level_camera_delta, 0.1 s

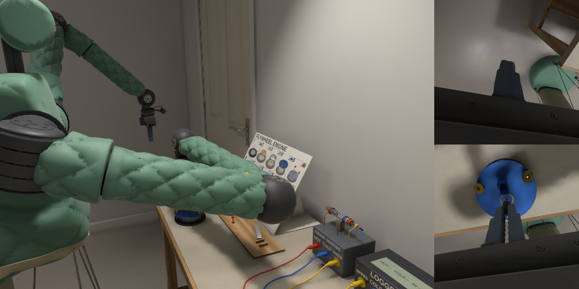R -136 508 1183, 0 100 0, 36 1 -93, 7. L -356 403 1654, 1 100 0, 40 0 -92, 0. Base. Camera 615, -1 26 97, 100 5 0

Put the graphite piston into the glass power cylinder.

R499502501499500500493 L500500500500500500500 B500500500
